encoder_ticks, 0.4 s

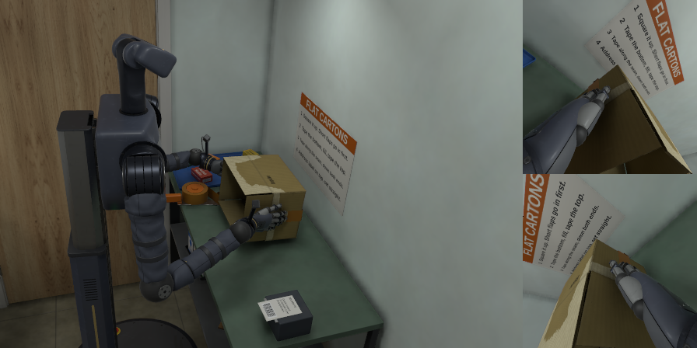R joints 1 12 -28 107 53 -35 62, 463 64 179, 1 100 -4, 94 -2 -34, 33, tips 56 104 74, 27 145 95, 4 158 96, -18 148 94, -40 125 83. L joints -18 19 25 100 105 -59 12, 433 287 165, 25 -97 -3, -95 -25 17, 32, tips 56 -104 74, 26 -145 96, 4 -156 98, -18 -145 98, -39 -121 88. Torso joints 769. Base. Camera 71 -1348 1153, 23 83 -50, 97 -22 8
2055,2179,1729,3268,2648,1653,2759,33,56,104,74,27,145,95,4,158,96,-18,148,94,-40,125,83,1843,2263,2328,3190,3246,1382,2184,32,56,-104,74,26,-145,96,4,-156,98,-18,-145,98,-39,-121,88,769,0,0,2048

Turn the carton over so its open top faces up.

2153,2185,1719,3314,2567,1450,3064,29,57,104,74,26,142,99,4,152,102,-17,142,100,-40,125,83,1837,2397,2283,3284,3151,1406,2531,28,56,-104,75,27,-143,97,4,-152,104,-18,-145,95,-40,-123,86,769,0,0,2048
